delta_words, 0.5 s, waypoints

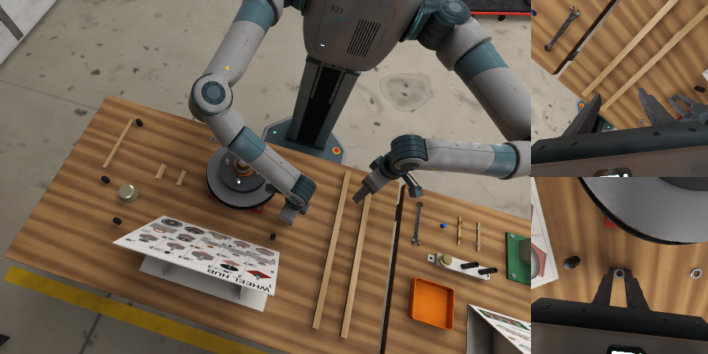R 145 1031 295, 0 100 0, 46 0 89, 23. L 372 866 332, 0 100 0, -81 0 -59, 80. Base. Camera 1044, 6 92 39, 100 -6 0

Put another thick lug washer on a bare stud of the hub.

R left 25 up 145 away 17 close 23 L right 0 tipaway 0 B500500500
